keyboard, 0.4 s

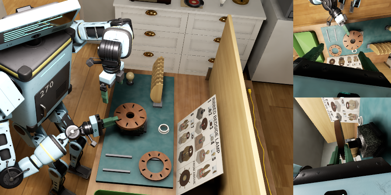R -95 1121 859, 93 -1 38, 0 100 1, 16. L -95 863 813, 0 100 1, 42 0 91, 110. Base. Camera 1282, 4 74 67, 100 -5 0

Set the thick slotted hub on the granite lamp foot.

R> d17 f1 w42 q7 x16
